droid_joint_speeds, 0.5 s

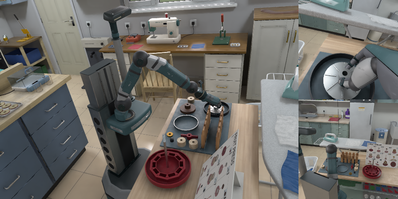R joints -32 23 110 2 42, 558 348 821, 0 47 -88, 100 0 0, 13, tips 15 26 124, 15 66 125, 7 44 65. Torso joints 433. Base. Camera 1039 -834 1699, -57 63 -53, 79 59 -14

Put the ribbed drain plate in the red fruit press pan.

[0.00, -0.01, -0.01, 0.02, 0.00, 1.00, 0.000, 0.000, 0.000, 0.000, 0.000, 0.000, 0.000, 0.002, -0.003, 0.081, 0.000, 0.000, 0.000]
